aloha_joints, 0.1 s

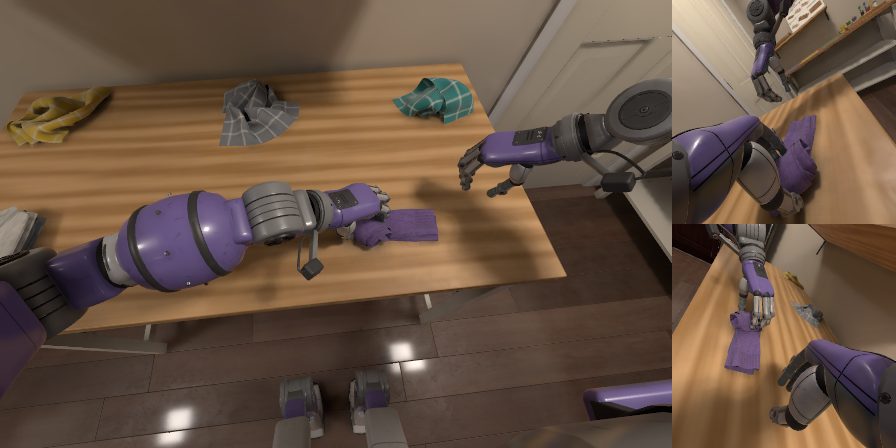R joints 123 83 -123 110 111 -36 -48, 412 -301 877, 0 0 -100, 53 84 0, 29, tips 15 25 124, 21 69 125, 4 69 125, -12 70 121. L joints 65 32 -77 116 31 -42 18, 379 -86 826, 12 -24 -96, -40 87 -27, 56, tips 15 -10 125, 21 -81 125, 4 -81 125, -13 -81 122. Torso joints 438. Base. Head -6 63. Camera 146 -6 1301, 45 -4 -89, -10 -100 0
[1.127, 0.566, -1.344, 2.025, 0.537, -0.732, 0.320, 0.58, 0.015, -0.010, 0.125, 0.021, -0.081, 0.125, 0.004, -0.081, 0.125, -0.013, -0.081, 0.122, 2.143, 1.445, -2.151, 1.925, 1.942, -0.629, -0.841, 0.30, 0.015, 0.025, 0.124, 0.021, 0.069, 0.125, 0.004, 0.069, 0.125, -0.012, 0.070, 0.121, 0.438, 0.000, 0.000, 0.000, -0.098, 1.100]

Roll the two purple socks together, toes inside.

[1.104, 0.576, -1.334, 2.023, 0.514, -0.682, 0.315, 0.38, 0.015, -0.019, 0.125, 0.021, -0.069, 0.125, 0.004, -0.069, 0.125, -0.013, -0.069, 0.122, 2.144, 1.445, -2.151, 1.925, 1.941, -0.630, -0.841, 0.31, 0.015, 0.025, 0.124, 0.021, 0.069, 0.125, 0.004, 0.070, 0.125, -0.012, 0.070, 0.121, 0.438, 0.000, 0.000, 0.000, -0.098, 1.098]
